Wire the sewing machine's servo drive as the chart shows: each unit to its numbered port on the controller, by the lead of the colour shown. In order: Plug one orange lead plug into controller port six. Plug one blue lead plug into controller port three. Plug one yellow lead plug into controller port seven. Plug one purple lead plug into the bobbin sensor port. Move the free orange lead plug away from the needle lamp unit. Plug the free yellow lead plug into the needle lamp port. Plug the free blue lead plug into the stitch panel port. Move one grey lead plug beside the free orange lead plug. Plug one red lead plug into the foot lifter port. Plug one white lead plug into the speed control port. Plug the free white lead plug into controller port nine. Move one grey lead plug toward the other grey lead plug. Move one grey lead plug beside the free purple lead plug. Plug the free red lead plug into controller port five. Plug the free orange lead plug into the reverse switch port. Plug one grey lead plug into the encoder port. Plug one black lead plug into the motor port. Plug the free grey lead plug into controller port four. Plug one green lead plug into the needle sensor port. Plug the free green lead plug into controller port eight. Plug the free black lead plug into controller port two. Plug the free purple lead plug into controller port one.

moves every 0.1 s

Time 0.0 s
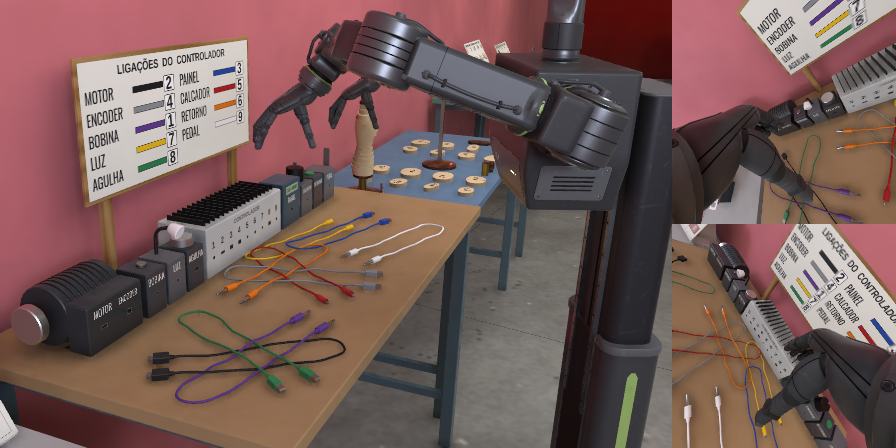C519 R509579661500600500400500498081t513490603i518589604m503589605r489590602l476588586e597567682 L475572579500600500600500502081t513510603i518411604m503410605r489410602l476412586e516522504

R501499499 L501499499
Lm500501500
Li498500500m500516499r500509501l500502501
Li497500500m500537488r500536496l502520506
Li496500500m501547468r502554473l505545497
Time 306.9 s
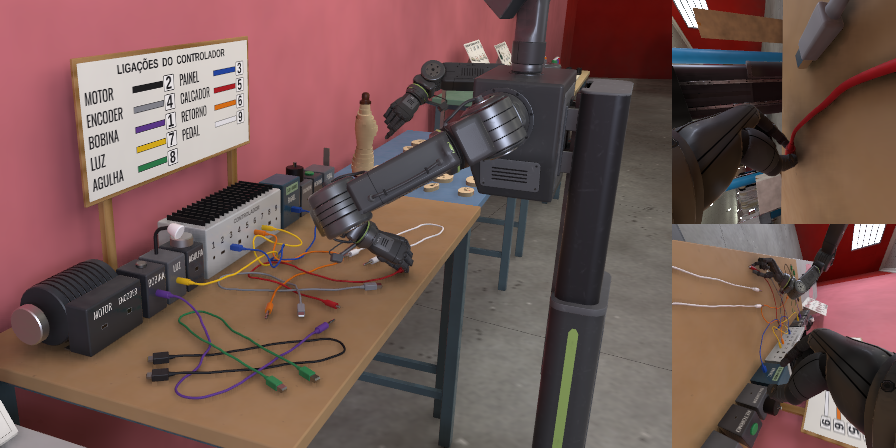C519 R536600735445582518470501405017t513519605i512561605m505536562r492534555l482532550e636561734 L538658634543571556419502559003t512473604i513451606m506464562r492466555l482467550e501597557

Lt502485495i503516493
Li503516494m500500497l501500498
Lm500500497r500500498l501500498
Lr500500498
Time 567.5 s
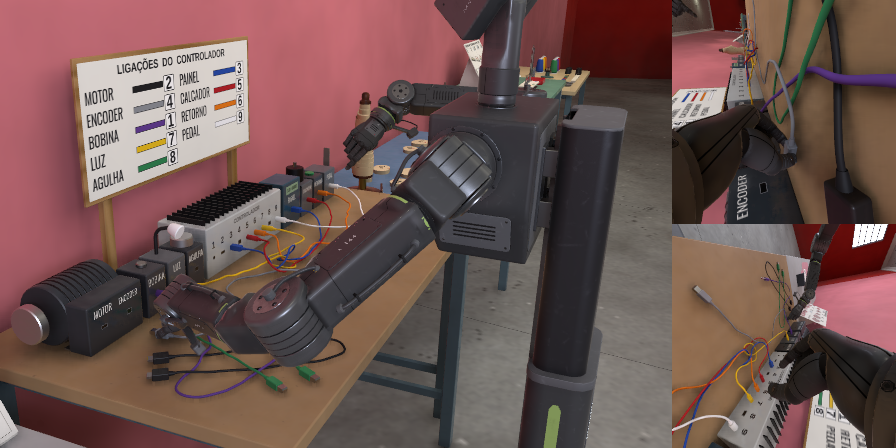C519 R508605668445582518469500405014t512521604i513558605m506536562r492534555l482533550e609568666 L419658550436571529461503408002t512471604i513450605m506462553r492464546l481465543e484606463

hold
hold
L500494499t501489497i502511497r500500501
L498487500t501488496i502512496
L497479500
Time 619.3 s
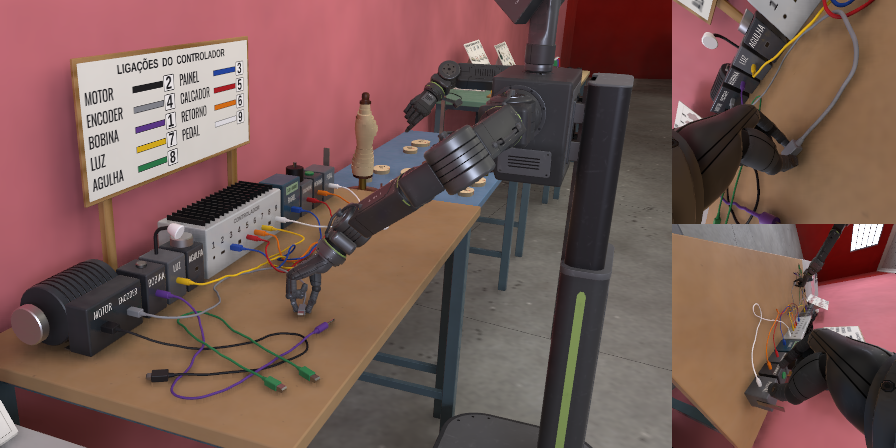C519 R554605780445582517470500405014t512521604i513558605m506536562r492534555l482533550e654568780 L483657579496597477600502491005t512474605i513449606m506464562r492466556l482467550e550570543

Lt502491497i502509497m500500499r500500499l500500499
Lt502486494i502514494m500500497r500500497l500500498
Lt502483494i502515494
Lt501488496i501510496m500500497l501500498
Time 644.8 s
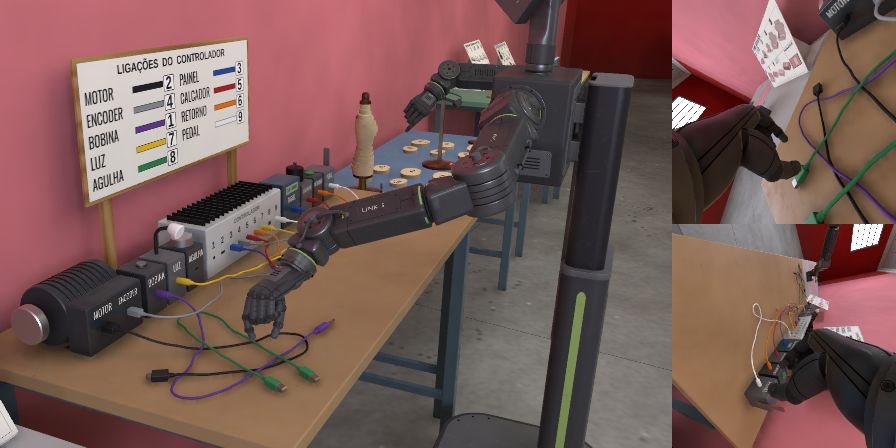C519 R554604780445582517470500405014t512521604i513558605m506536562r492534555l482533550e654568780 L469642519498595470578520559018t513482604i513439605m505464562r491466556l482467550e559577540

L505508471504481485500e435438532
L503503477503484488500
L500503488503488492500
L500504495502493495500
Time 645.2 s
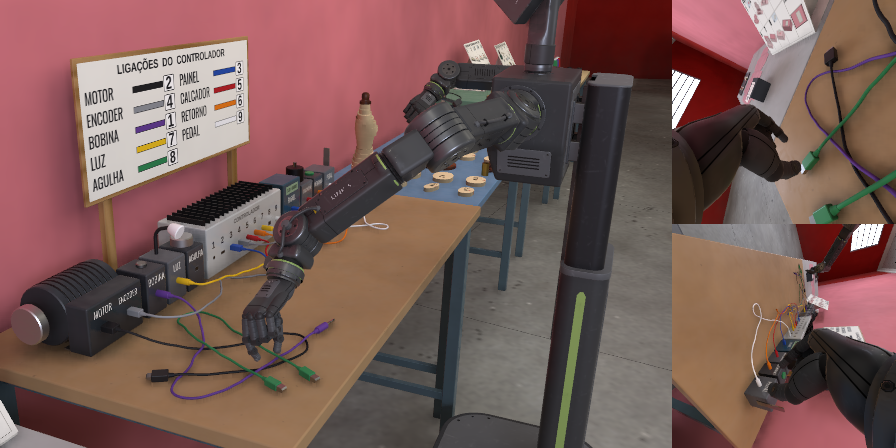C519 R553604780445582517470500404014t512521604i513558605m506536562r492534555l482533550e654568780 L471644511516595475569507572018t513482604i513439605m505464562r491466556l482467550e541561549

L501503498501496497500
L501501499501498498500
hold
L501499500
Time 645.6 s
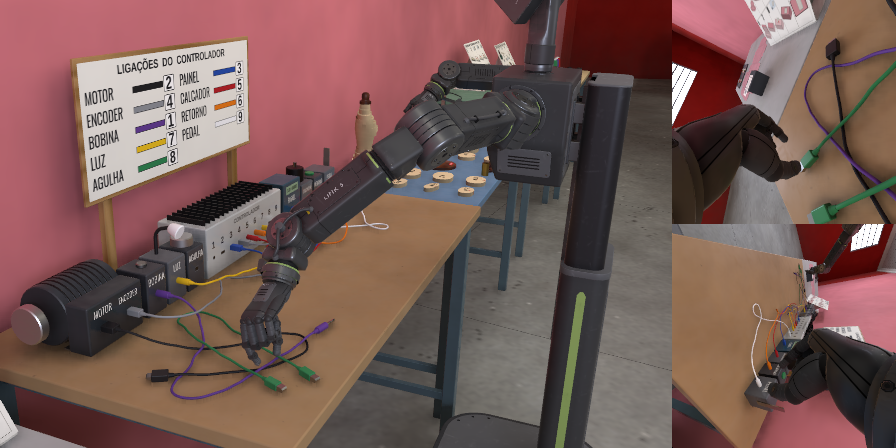C519 R554604780445582517470500405014t512521604i513558605m506536562r492534555l482533550e654568780 L471646510521595478565503576018t513482604i513439605m505464562r491466556l482467550e538561551

hold
hold
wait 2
L502499501
hold
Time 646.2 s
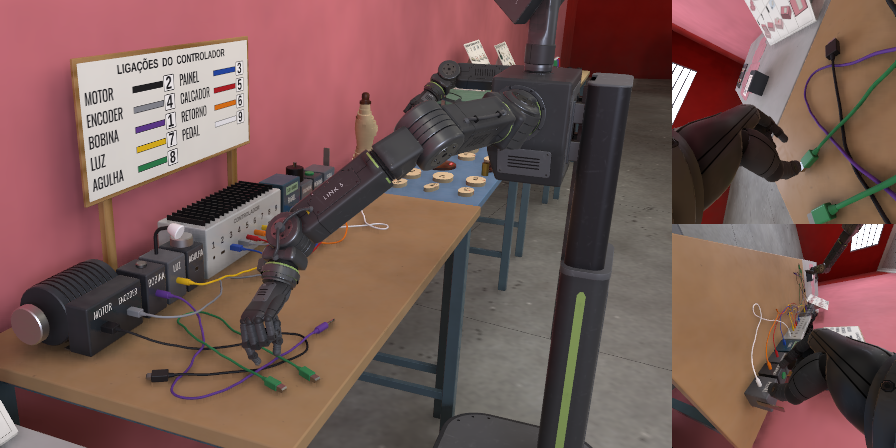C519 R554604780445582517470500405014t512521604i513558605m506536562r492534555l482533550e654568780 L471646510522595478565503576018t513482604i513439605m505464562r491466556l482467550e538561551

hold
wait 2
L501497498
L502492492499500501500
L504486485498499501500
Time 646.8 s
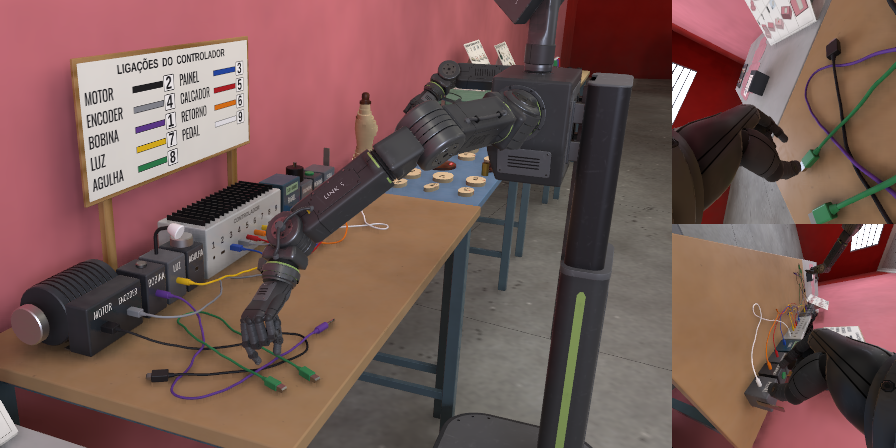C519 R554604780445582517470500405014t512521604i513558605m506536562r492534555l482533550e654568780 L471645510522595478565503576018t513482604i513439605m505464562r491466556l482467550e539561550

L508480477496499502500e518505485
L512478471496498502500e526510481
L516480468496498502500
L518485470497498502500
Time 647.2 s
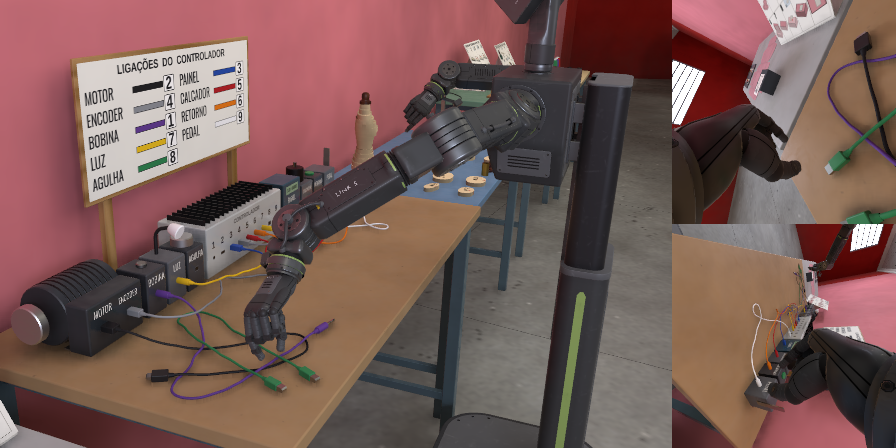C519 R554604780445582517470500404014t512521604i513558605m506536562r492534555l482533550e654568780 L474638501520595475563507577018t513482604i513439605m505464562r491466556l482467550e547564545

L518494476497498501500e531536485
L515504485499497500500e525545491
L510513498e517552498
L502519511502499499500e510555507
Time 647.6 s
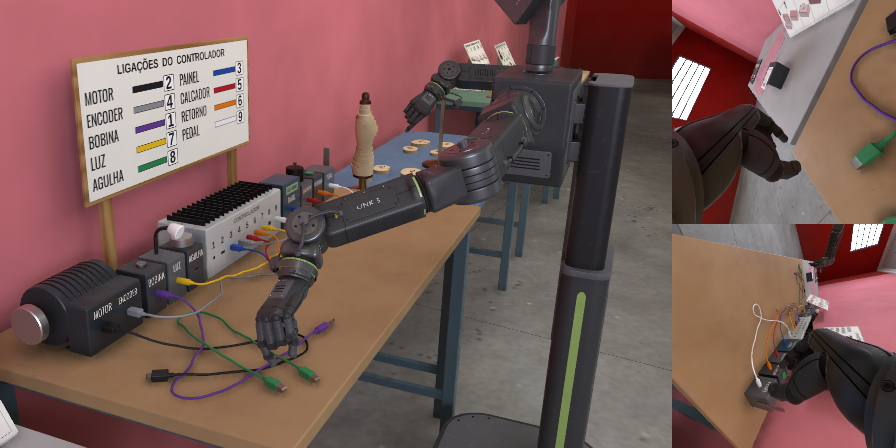C519 R554604780445582517470500404014t512521604i513558605m506536562r492534555l482533550e654568780 L479638495520594474561509579018t513482604i513439605m505464562r491466556l482467550e556576541

L495520522502500498500e502554514
L488519530503501498500e493550520
L484515534503502498500e488542522
L483510532503503499500e487533522
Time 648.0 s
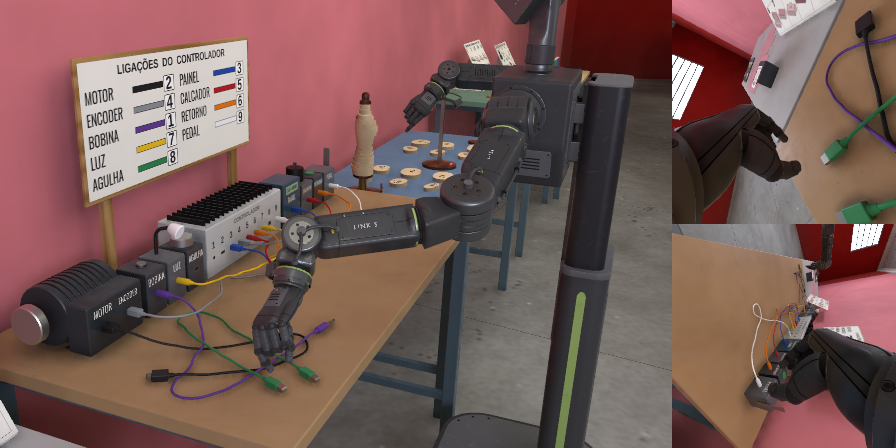C519 R554604780445582517470500405014t512521604i513558605m506536562r492534555l482533550e654568780 L476644503522595477562505579018t513482604i513439605m505464562r491466556l482467550e555593546

L485506527e488523518
L490503518e492514513
L496501510501501500500e495507506
hold
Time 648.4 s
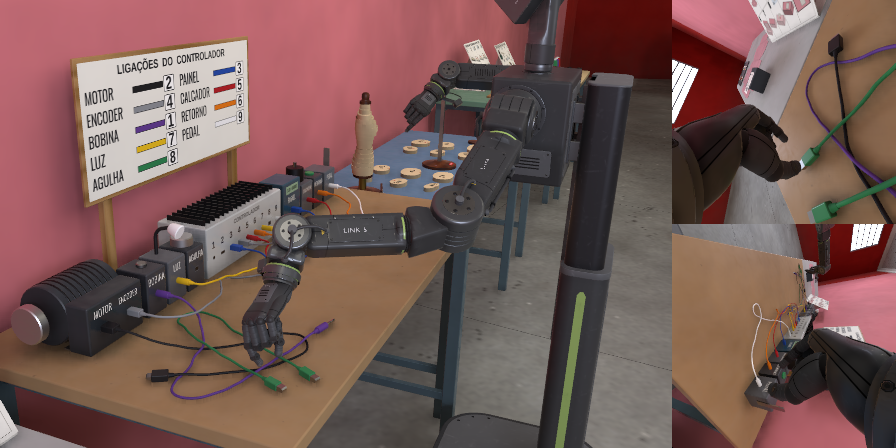C519 R554604780445582517470500405014t512521604i513558605m506536562r492534555l482533550e654568780 L472646510522595478563503577018t513482604i513439605m505464562r491466556l482467550e552599551

hold
hold
L502510498
L504521497500501500500
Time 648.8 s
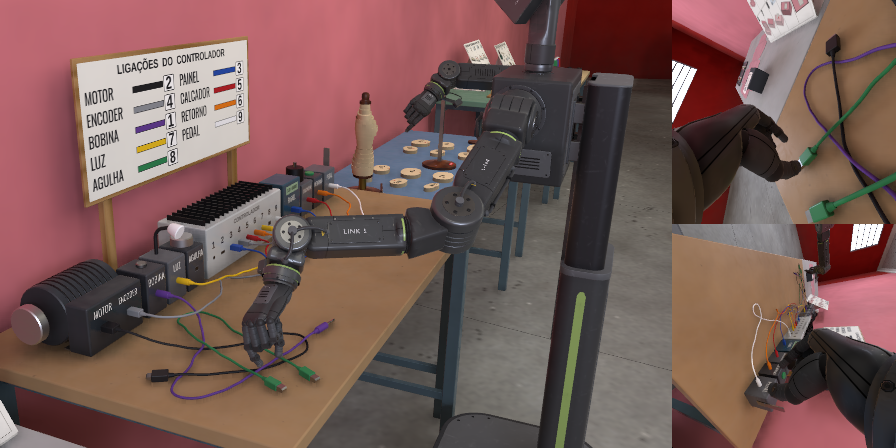C519 R554604780445582517470500405014t512521604i513558605m506536562r492534555l482533550e654568780 L472647510522595478564502577018t513482604i513439605m505464562r491466556l482467550e552599551

L505529497
L506530497
L505522498500501501500
hold
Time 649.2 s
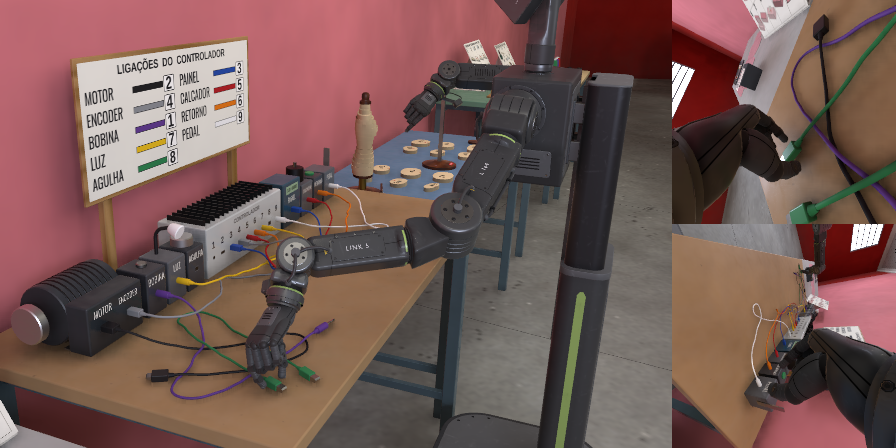C519 R554604780445582517470500405014t512521604i513558605m506536562r492534555l482533550e654568780 L473656509522595478564502576018t513482604i513439605m505464562r491466556l482467550e552603553

L502505499
hold
hold
L501500500
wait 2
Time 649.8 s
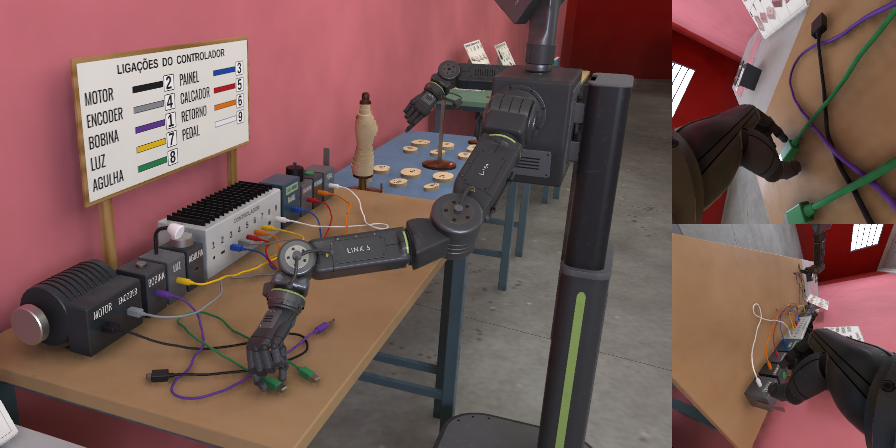C519 R554605780445582517470500405014t512521604i513558605m506536562r492534555l482533550e654568780 L474657509522595478565503576018t512482604i513439605m505464562r491466556l482467550e552603553

Lt500495500i499504500
hold
Lt500495500i500504500
Lt500495500i500504500
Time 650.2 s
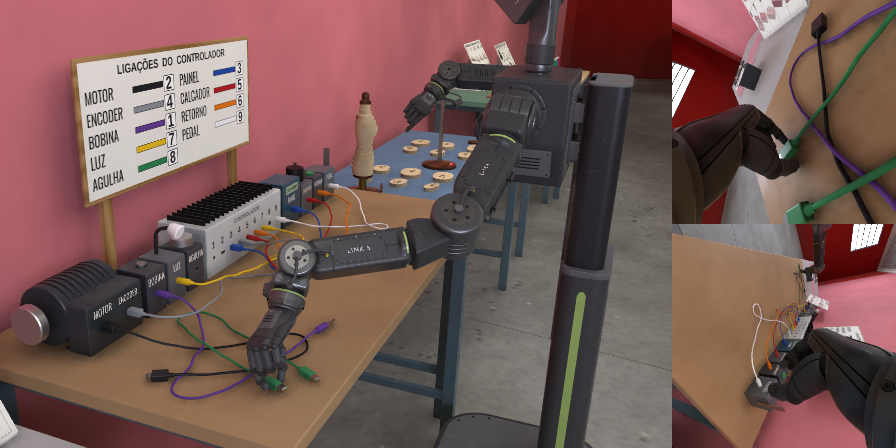C519 R554605780445582517470500405014t512521604i513558605m506536562r492534555l482533550e654568780 L474657509522595478565503576012t512478604i513443605m505464562r491466556l482467550e552603553

Li500504500
Lt501496500i500504500
Lt501495500i501504500
Lt501495500i501504500
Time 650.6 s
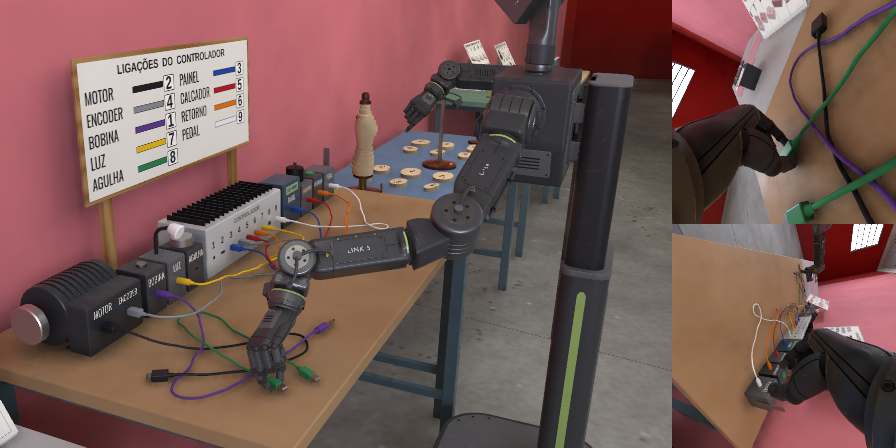C519 R554604780445582517470500405014t512521604i513558605m506536562r492534555l482533550e654568780 L474657509522595478565503576006t512474605i513447605m505464562r491466556l482467550e552603553

Lt501495500i501504500
Lt501497499i500502499
Lt501492497i500507497m500500499r500500499l501500499
Lt502486495i502512495m500500497r500500497l501500498
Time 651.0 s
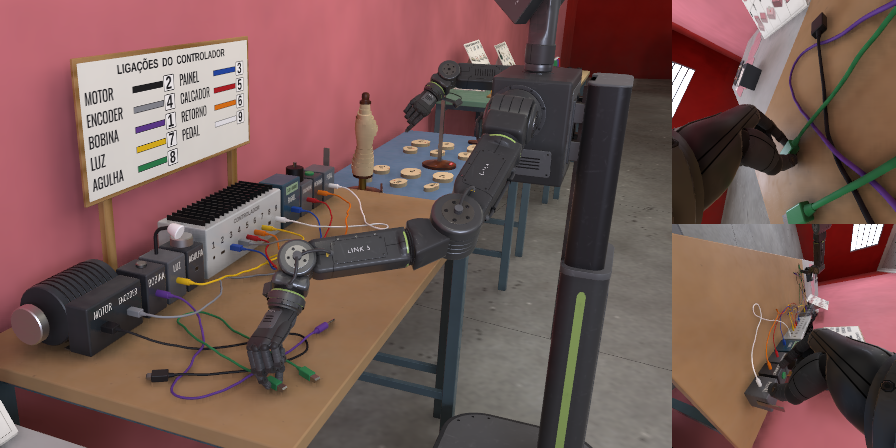C519 R554604780445582517470500405014t512521604i513558605m506536562r492534555l482533550e654568780 L474657509522595478565503576003t512472604i513449605m505463562r491466555l482467550e552603553

Li502512496
Lt501492498i501506499m500500497l500500498
Lt501494498i500505499m500500497r500500498l500500498
Lr500500498
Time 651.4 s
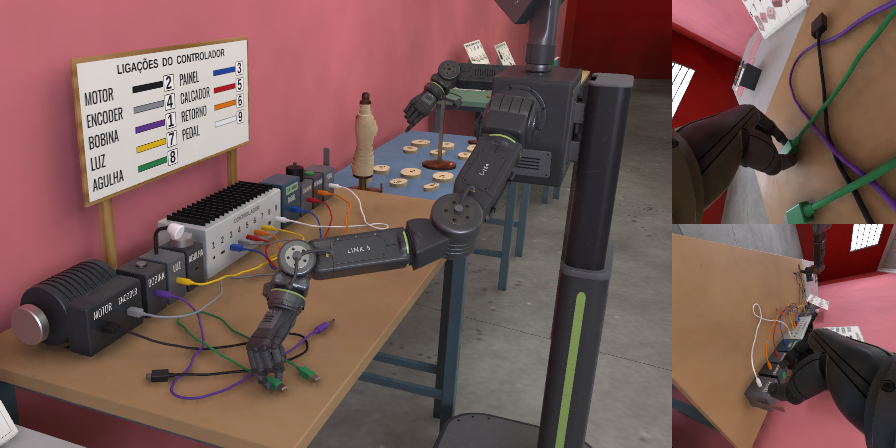C519 R554604780445582517470500405014t512521604i513558605m506536562r492534555l482533550e654568780 L474657509522595478565503576003t512472604i513448605m505463558r492466552l482467547e552603553

Lm500500497r500500498l500500498
Lr500500498
hold
hold
L501496500t501491498i501510497m500499499r500499499l500499499
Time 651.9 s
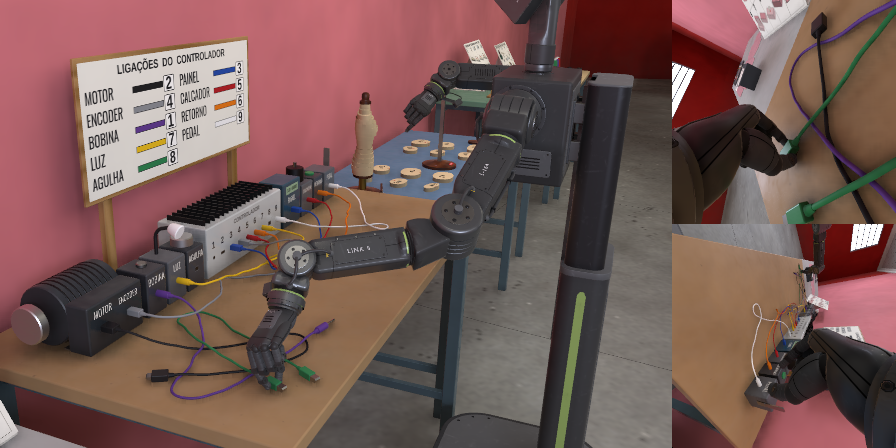C519 R554604780445582517470500405014t512521604i513558605m506536562r492534555l482533550e654568780 L474657509522595478565503576003t512472604i513448605m505463555r492466550l482467545e552603553

L501492500500501500500t501490497i502511496m500499498r500499498
L500487502500503500500l501499498
L500484504499506499500t502489497r500499498l500499499
L499484508499512499500m500500499l500499499
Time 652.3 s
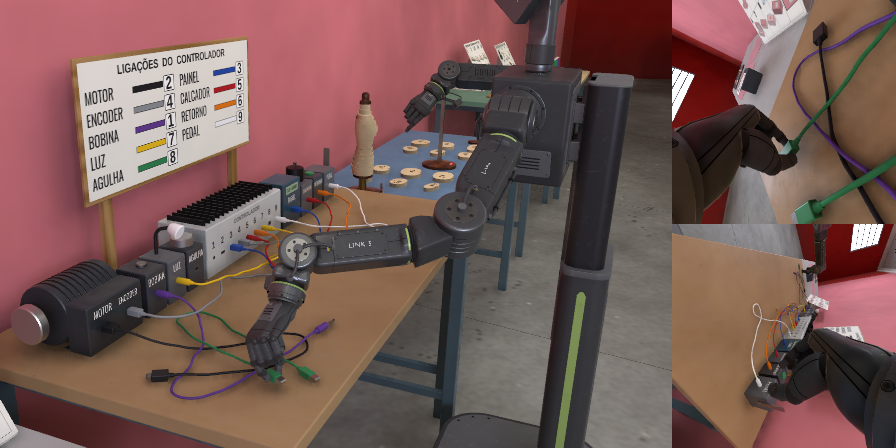C519 R554604780445582517470500405014t512521604i513558605m506536562r492534555l482533550e654568780 L473653510521595477568503573004t512472604i513449605m505462553r492465548l482465543e554602552

L499486512499517498500r500499499
L498488515498522498500
L498490516498523498500t501489496
L497490517498524499500t501486495i502513496
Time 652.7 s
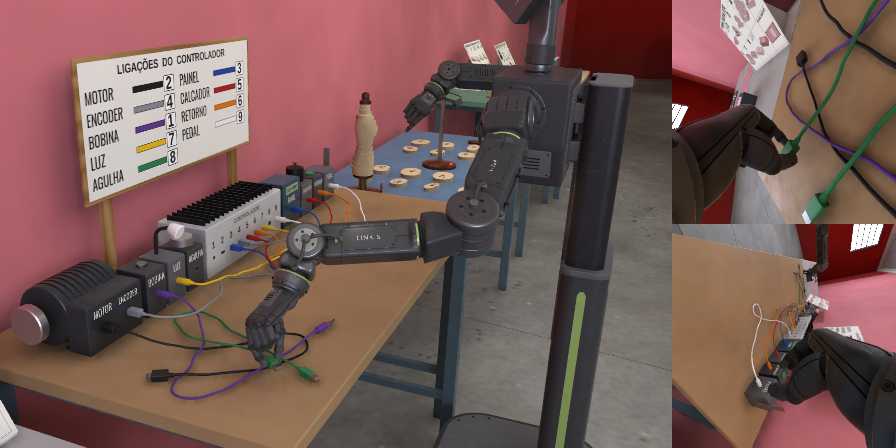C519 R554604780445582517470500405014t512521604i513558605m506536562r492534555l482533550e654568780 L472650514518594471581503558003t513472604i513449605m505462553r492464547l482465543e559600548

L497490516498524499500t501484494i502515495
L497490516498524499500t502482493i503518493
L498490516498524499500t503480492i504520491
L498490517498524499500t503478491i504522490
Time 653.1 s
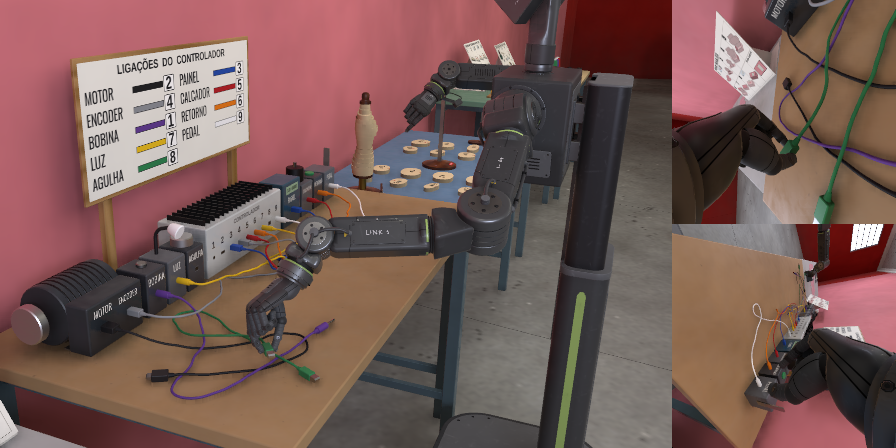C519 R554604780445582517470500405014t512521604i513558605m506536562r492534555l482533550e654568780 L471647519510593464594503533003t512471604i513449605m505462553r492464547l482465543e563597545

L498491517497525499500t503476490i504523489
L499494519497524499500t503479492i504519492r500499499
L500497521496524500500t502482493i502517493
L501499523496524500500t503485494i502515494l500500499
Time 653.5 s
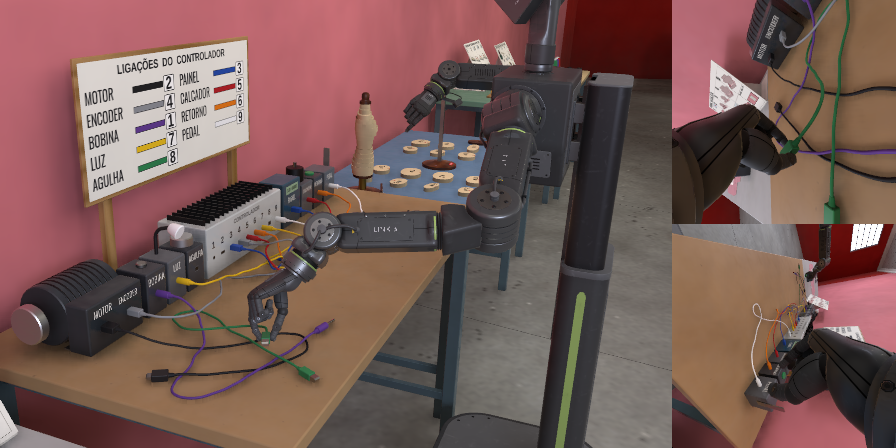C519 R554604780445582517470500405014t512521604i513558605m506536562r492534555l482533550e654568780 L470645526499591459600502503003t512471604i513449605m505462553r492464547l482465543e567595542

L502500523496524500500t502487496i502513496
L502501523496524500500t503484494i503515494
L502501523496524501500t503482493i502517493e508491494
L502501523496524502500t503480492i503520491
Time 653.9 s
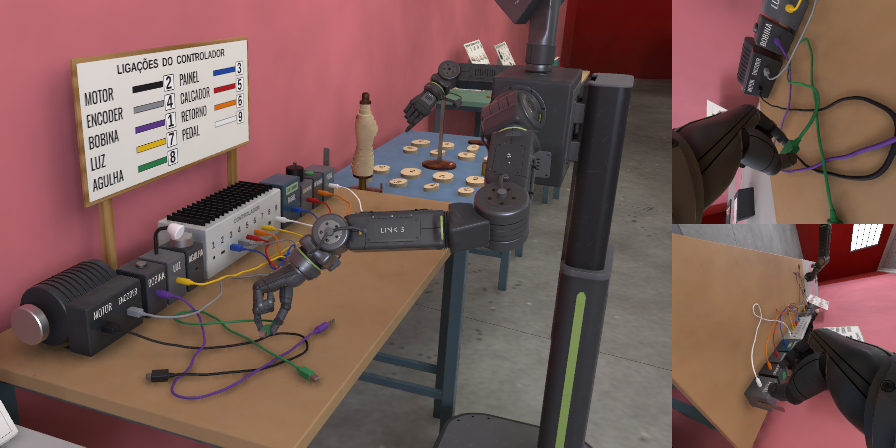C519 R554604780445582517470500405014t512521604i513558605m506536562r492534555l482533550e654568780 L469645533488589456598502478003t512471604i514449605m505462553r492464546l481465542e570594541

L502501523496524502500t503477490i503522490
L502501523497524502500i503523489
L502501523497524502500t505477490
L502501523497524502500t507477490
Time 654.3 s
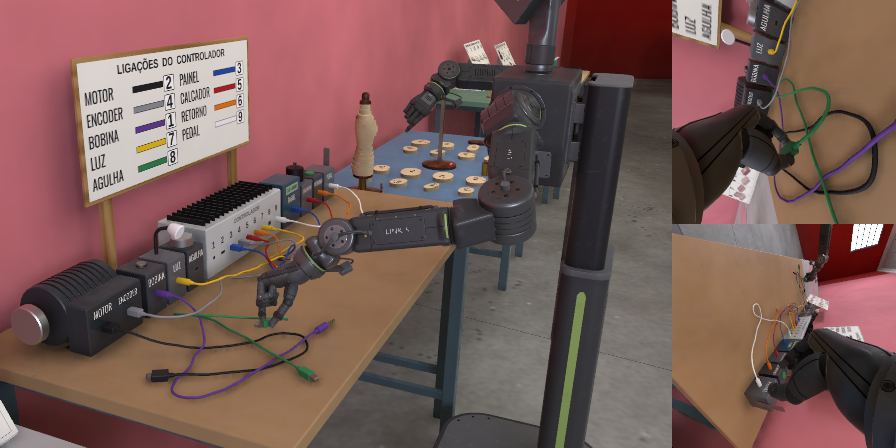C519 R554604780445582517470500405014t512521604i513558605m506536562r492534555l482533550e654568780 L469645541473586457586502449002t509470604i515450605m505462553r492464546l481465542e572590539

L502501523496524503500
L502501522497524503500
L502501522497524503500t508477490e499492498
L502501522497524503500e498498500
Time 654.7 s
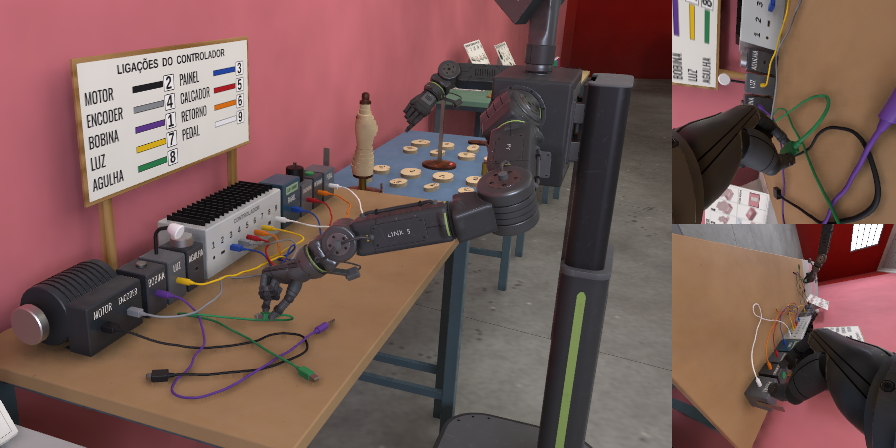C519 R554604780445582517470500405014t512521604i513558605m506536562r492534555l482533550e654568780 L469646549459584463569502428002t510471604i515450605m505462553r492464546l481465542e572586538

L502501522497524504500
L502501522498524504500
L502501522498524504500
L501501522499524504500
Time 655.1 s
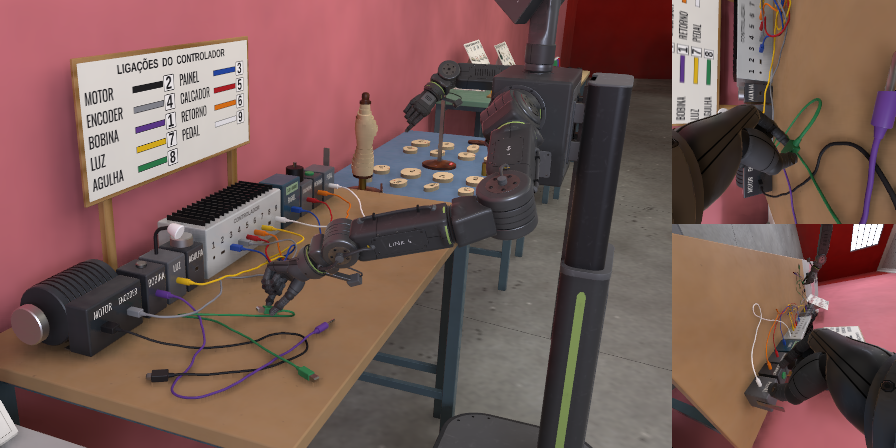C519 R554605780445582517470500405014t512521604i513558605m506536562r492534555l482533550e654568780 L469646557447581473547502412002t513471604i515450605m505462553r492464546l481465542e572588538

L501500522499524505500
L501500522499525505500
L501501522499525505500
L501501522499525505500
